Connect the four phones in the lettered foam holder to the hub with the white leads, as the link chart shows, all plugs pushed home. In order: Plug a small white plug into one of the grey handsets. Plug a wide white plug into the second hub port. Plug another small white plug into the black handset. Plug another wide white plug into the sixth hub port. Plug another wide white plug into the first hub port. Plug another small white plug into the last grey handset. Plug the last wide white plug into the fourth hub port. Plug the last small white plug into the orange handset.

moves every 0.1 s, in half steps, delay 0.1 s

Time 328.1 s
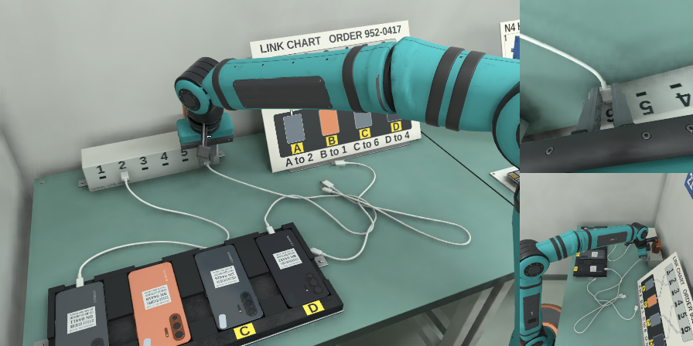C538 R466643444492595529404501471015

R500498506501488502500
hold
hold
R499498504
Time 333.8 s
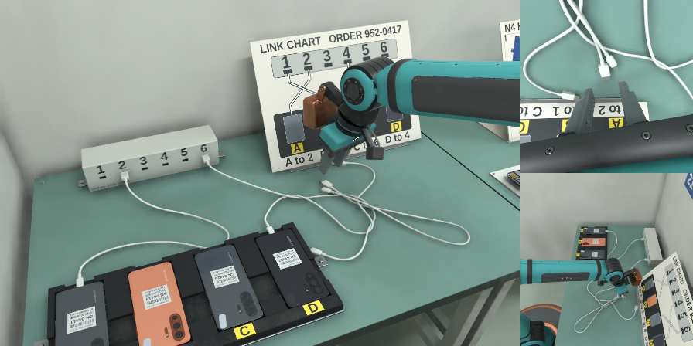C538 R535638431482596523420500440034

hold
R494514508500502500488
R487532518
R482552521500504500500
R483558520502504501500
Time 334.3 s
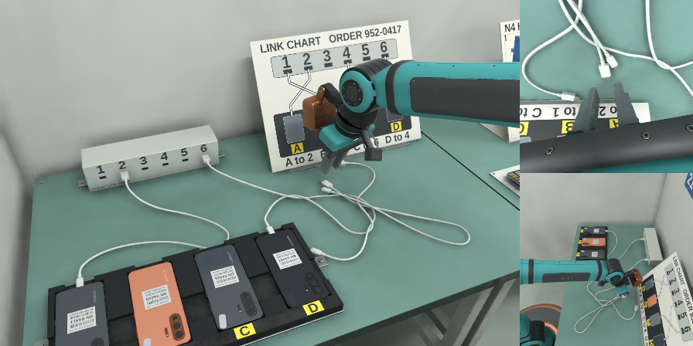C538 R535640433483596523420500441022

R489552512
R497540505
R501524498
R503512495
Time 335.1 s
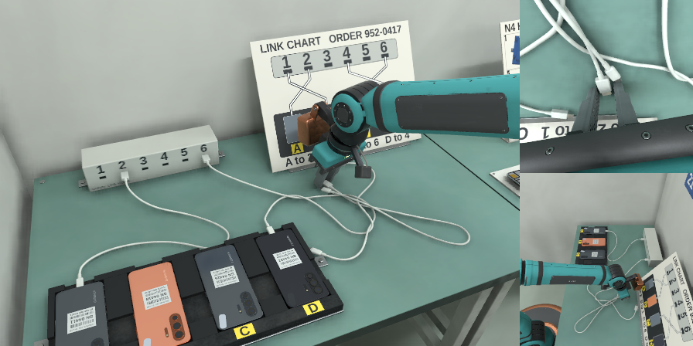C538 R533651434483595524419500442022

R515498482
R514500483
R511500488
hold
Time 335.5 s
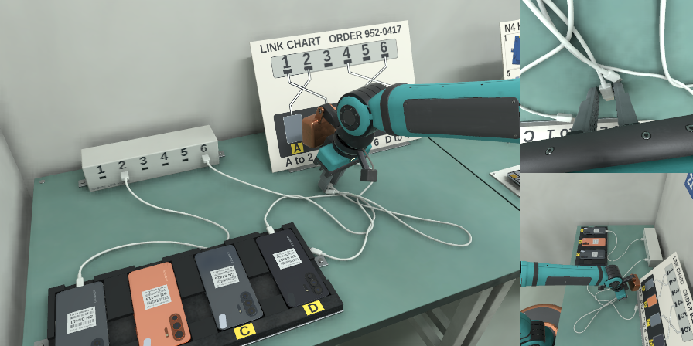C538 R535650431482595525418500442022

hold
R502500497498500499478
hold
hold
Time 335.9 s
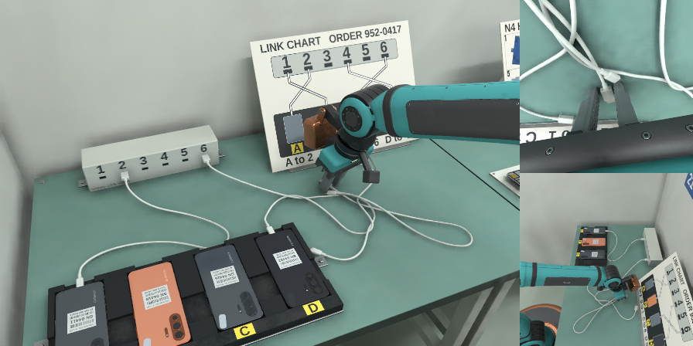C538 R536650430482595524418500442016

hold
hold
hold
R498472499
R491442496
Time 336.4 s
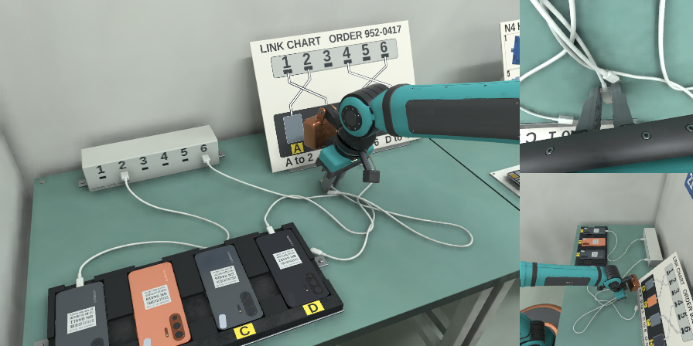C538 R536651430482596524418499442015

R456416489502504501500
R416412480503508502500
R376436472505514503500
R349464465505516503500
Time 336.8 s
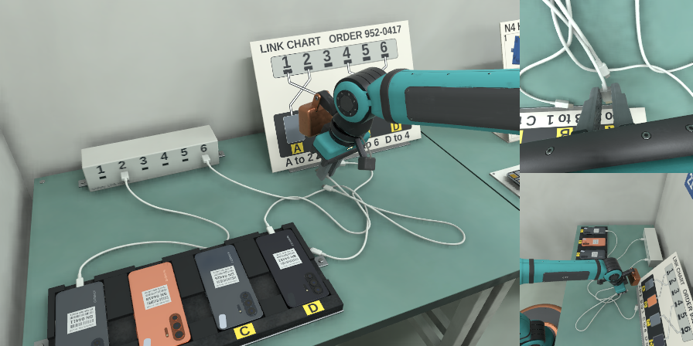C538 R531640429483595525417500444015

R337484461505518503500
R332494460505518503500
R331496460504520505500
R330498460504518505500
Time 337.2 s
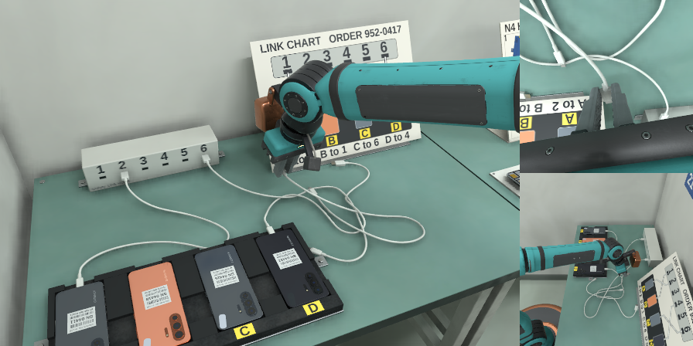C538 R506636424485594529412501452015

R331496461504518505500
R331496460505516504500
R332496460505512504500
R333498459503508503500
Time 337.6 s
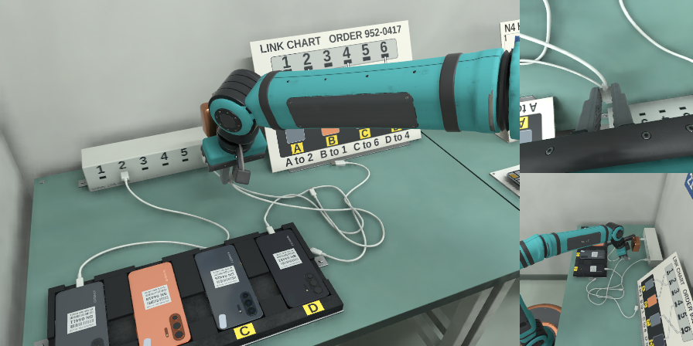C538 R478636418487593533408501461015

R333498460
R333498460
R331498460
R334500464
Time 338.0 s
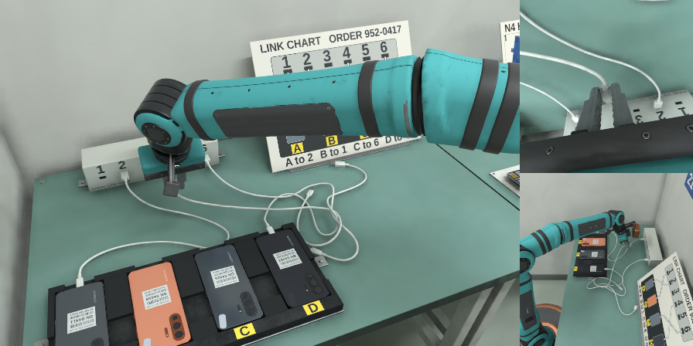C538 R451636411487593535406500465015

R348510479
R368520498
R406526516
R445526526
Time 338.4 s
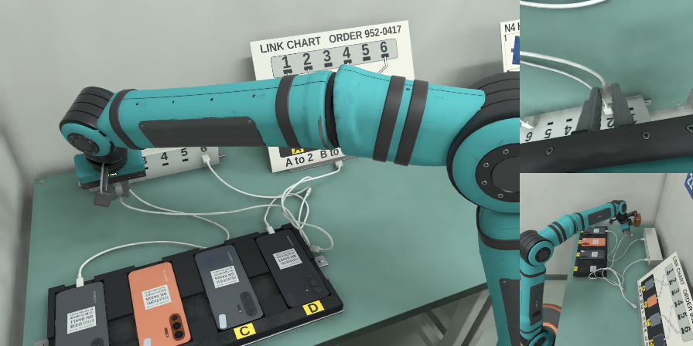C538 R425637407487593535406500465015

R477516521
R493506512
hold
hold
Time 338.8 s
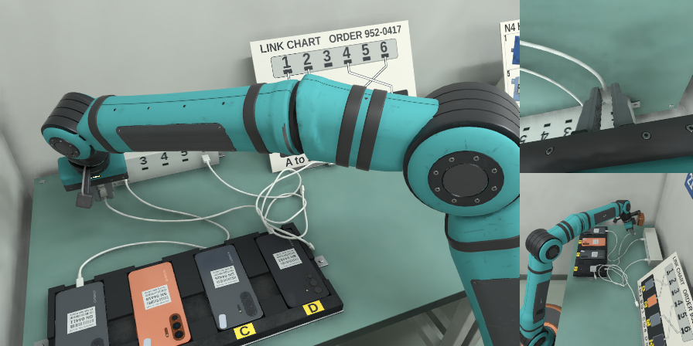C538 R418641411487593535406500465015

hold
hold
hold
hold
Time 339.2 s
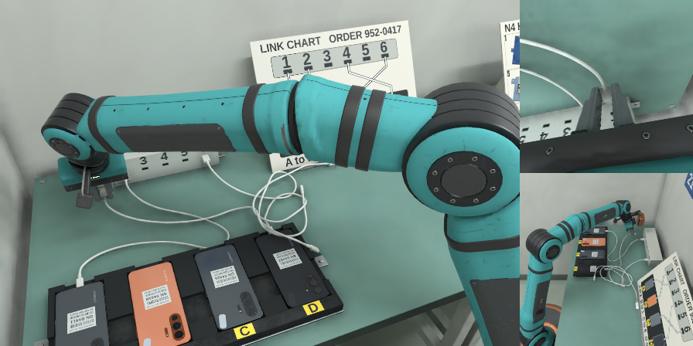C538 R417641411487593535406500465015

hold
R504496500
hold
hold
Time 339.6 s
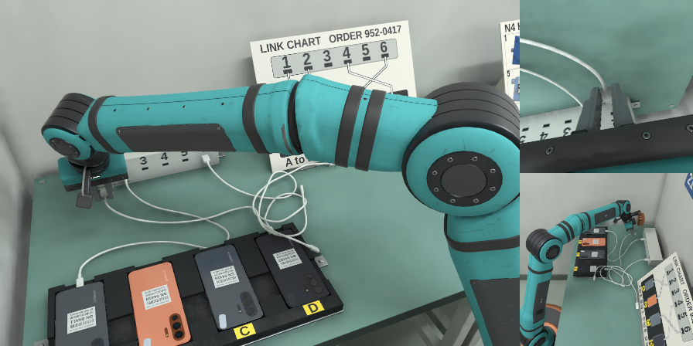C538 R418641411487593535406500465015

hold
hold
hold
hold
R494502517500504500500
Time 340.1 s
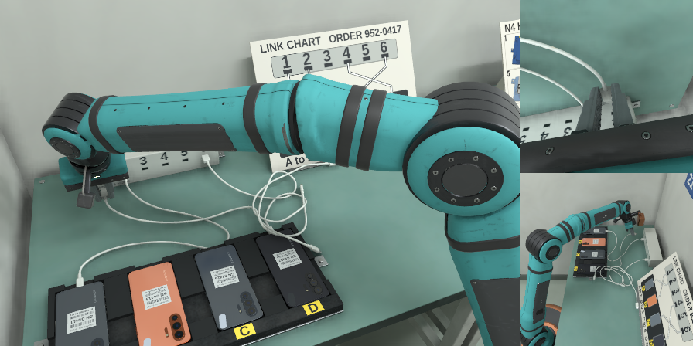C538 R418641411487593535406500465015

R486506537500508500500
R480510552500512500500
R481508553502512501500
R484502541
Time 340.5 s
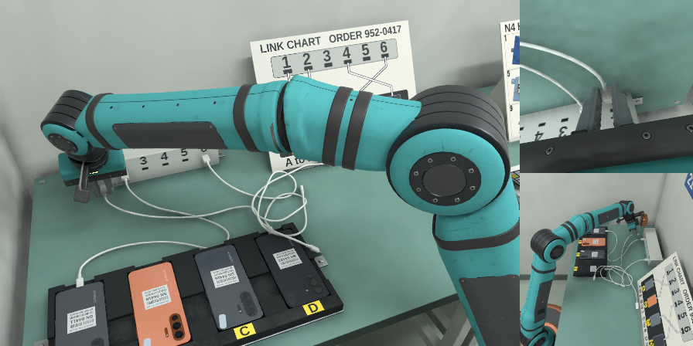C538 R415643417488593535405500469015

R488498532
R492496525
R495496517
R497496510
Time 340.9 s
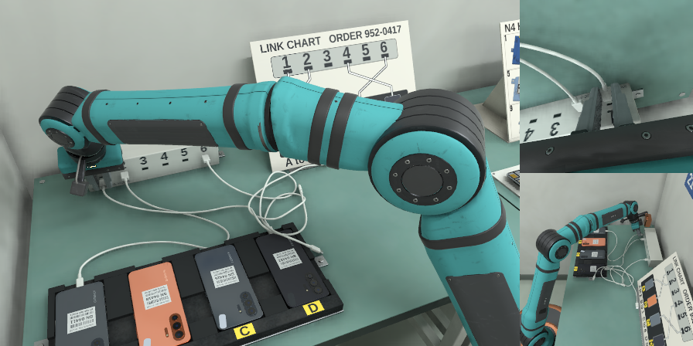C538 R413643422489593536404500471015

R497496503
R496494501
R496494501500496500500
R499494502500492500500
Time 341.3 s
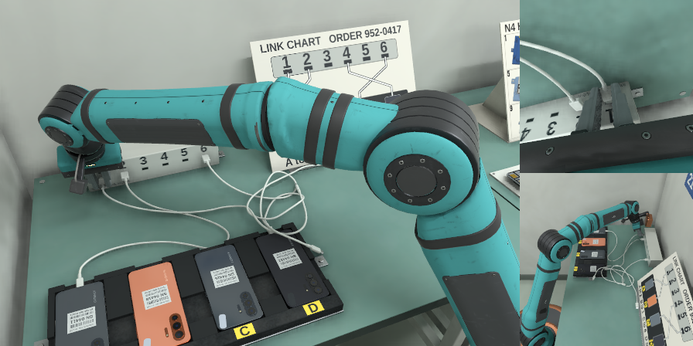C538 R413643423490593536404500471015

R501494504501486502500
hold
R501496504
hold
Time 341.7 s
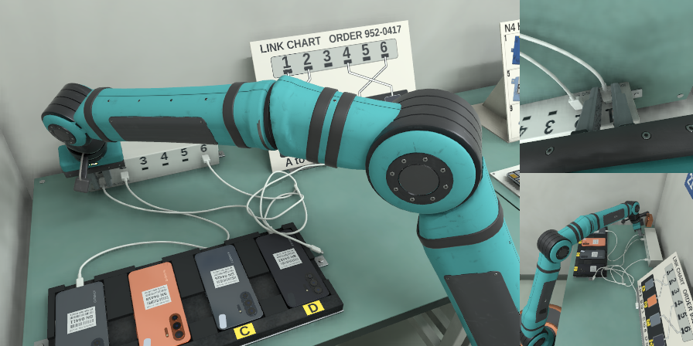C538 R413643423488593535406500466015

hold
R497494508502498501500
R497494514
R496494518
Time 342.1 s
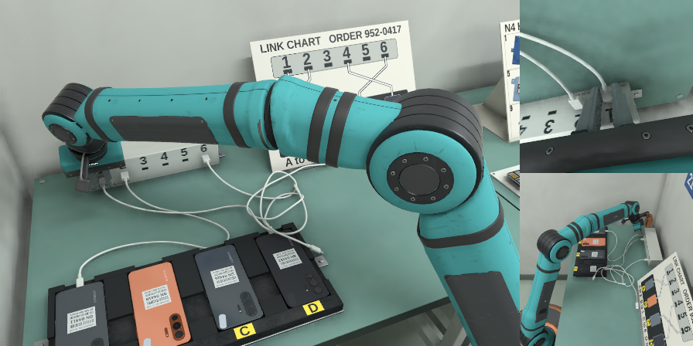C538 R413643424488593535406501466015

R494496515
R494496515
R497496508
R499496502
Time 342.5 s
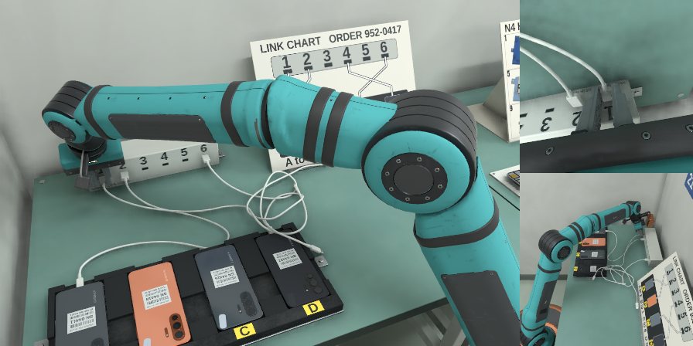C538 R412643425488593534406501465015

R501496498
hold
hold
hold
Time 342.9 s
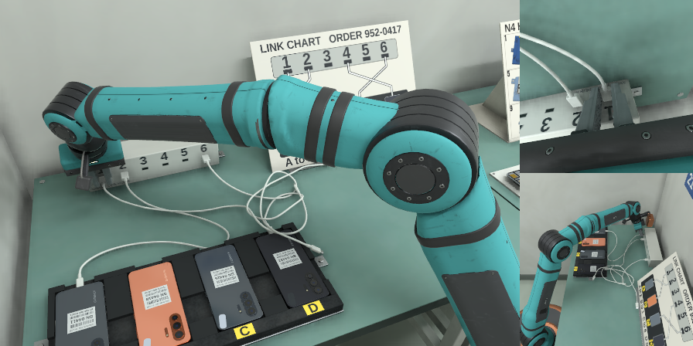C538 R412643425487593535406500465015

R502494501501500503510
hold
hold
R503496497500500500500
R507482492
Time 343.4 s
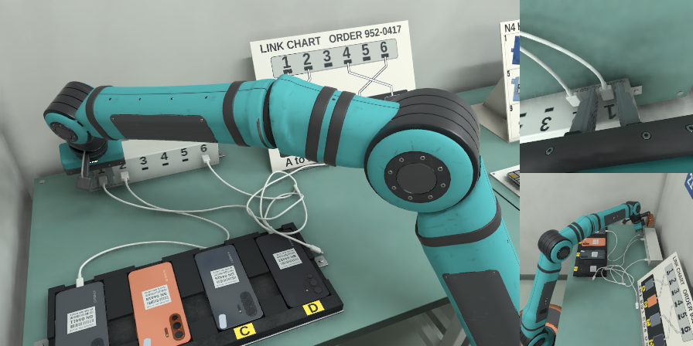C538 R412643425487593535406500465025

R513458483
R541436477500490500505
R582428475496474499500
R619440481494452498500
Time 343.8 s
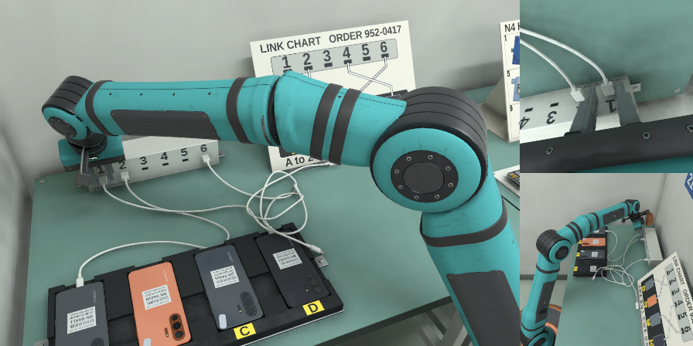C538 R414639423487593535407500464025

R639460490492430494500
R640480498490416493500
R634492499489410491500
R626494499491408489500
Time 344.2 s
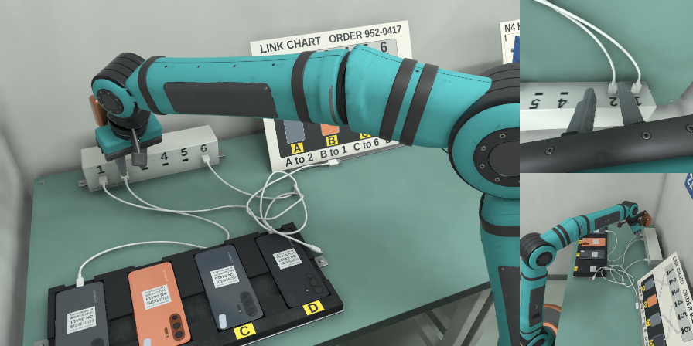C538 R434631421479594526423500436030

R620494498492406488500
R616494498495404486500
R613496499497404486500
R611494500499404485500
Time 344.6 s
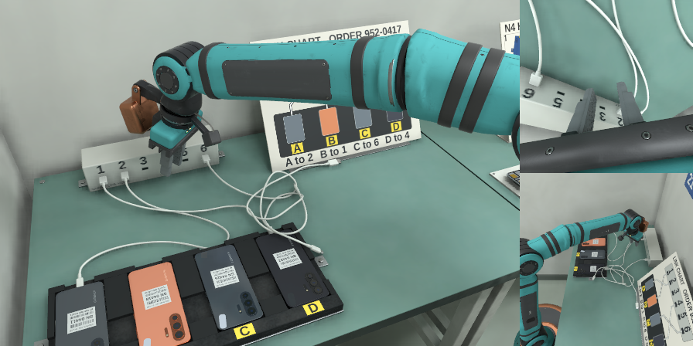C538 R453631421476597509466500406030

R611496500499406486500
R612494501501406486500
R612496502503406484500
R615494505505406485500
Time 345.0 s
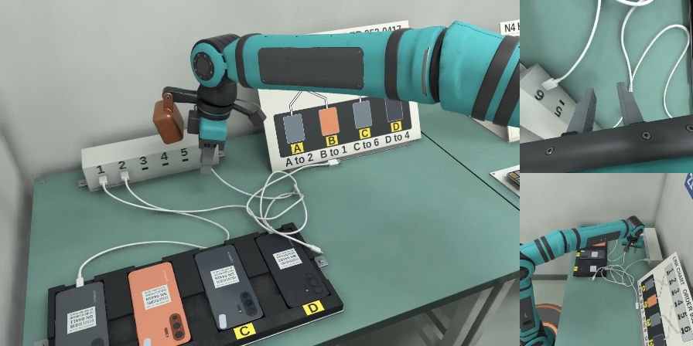C538 R471631421482598497518501402030

R616496506507406485500
R621494507509406486500
R626494508510406488500
R634496510512406489500
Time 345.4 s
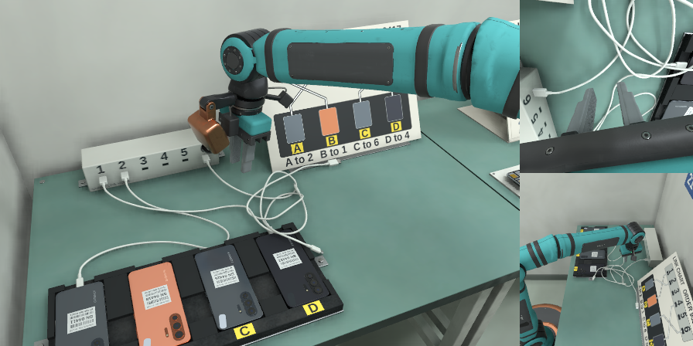C538 R489630422491599494565501424030

R644500511512408489500
R632510510512418492500
R606524507510436493500
R570528505507458495500
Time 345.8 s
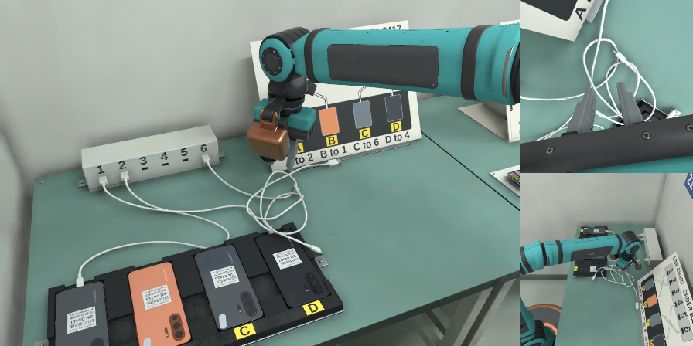C538 R511631424498600498594501466030

R536520503503478497500
hold
hold
R504498499
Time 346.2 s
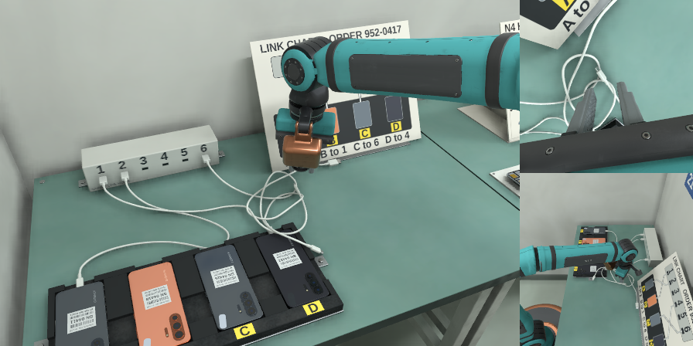C538 R519635425500600500599500484030

hold
R503498495500502500500
R506496475500514500500
R510494450500530500500
R515490426500552500500
